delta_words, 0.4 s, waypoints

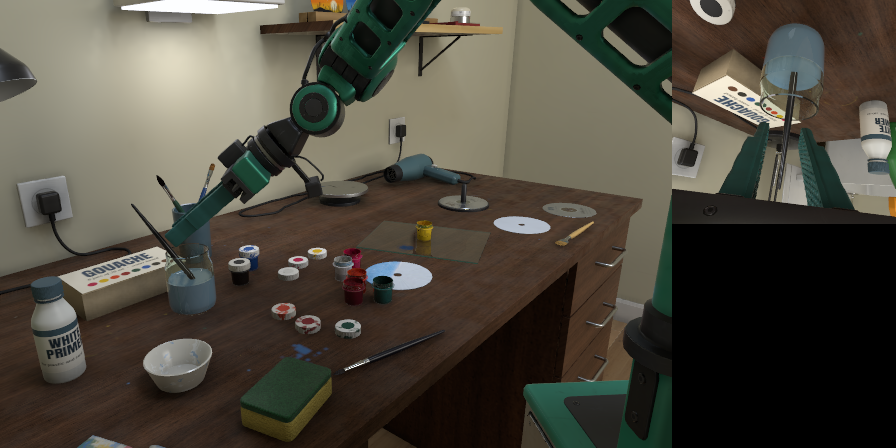R -238 251 729, -78 63 -5, 6 0 -100, 34. Camera 377, -1 32 95, 100 2 0

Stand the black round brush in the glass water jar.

R right 63 up 21 near 12 tipaway 1 ccw 2 tipright 2
